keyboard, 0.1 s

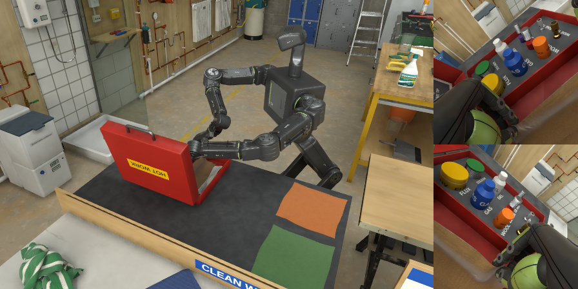R -74 915 1277, -1 100 -5, -94 1 34, 0, tips 14 38 123, 26 46 124, 2 47 124, -10 43 56, -22 42 51. L -156 912 1110, 5 100 7, 83 -1 -56, 0, tips 16 -33 123, 24 -45 124, 5 -42 123, -10 -43 56, -22 -42 51. Base. Camera 996, 0 56 83, 100 -1 0

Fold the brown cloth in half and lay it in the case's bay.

R> d2 r3 s1 L> d2 r3 s1
